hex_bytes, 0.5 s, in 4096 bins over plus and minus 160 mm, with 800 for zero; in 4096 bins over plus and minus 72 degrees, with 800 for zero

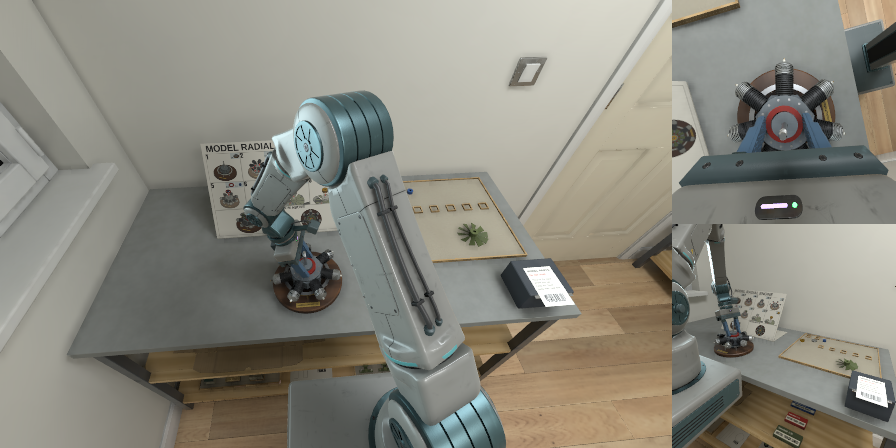R -81 677 464, 34 94 -3, -8 0 -100, 52. Base. Head -5 48. Camera 767, 0 74 67, 100 0 0

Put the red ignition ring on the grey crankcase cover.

80180A7FB800800800709800800800800800
